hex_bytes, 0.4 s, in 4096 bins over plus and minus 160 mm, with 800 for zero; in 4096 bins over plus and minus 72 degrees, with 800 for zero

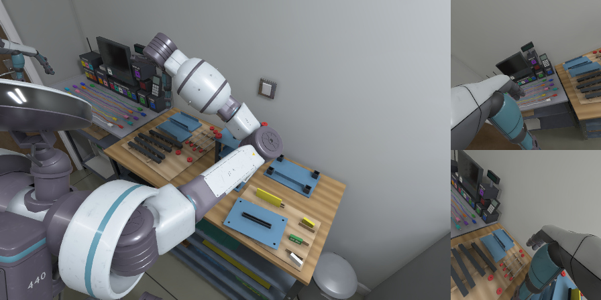R -178 506 877, 0 100 0, 26 0 97, 119, tips 21 -14 152, 30 130 154, 6 130 155. L -763 485 936, 0 100 0, -26 0 -97, 119, tips 21 14 152, 30 -130 154, 6 -130 154. Base. Camera 890, 3 67 74, 100 -5 0

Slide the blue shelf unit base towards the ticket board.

80080080080080080046F80080080078F7FD7F2824441507800800800800800800000800800800800800800800800800800800800
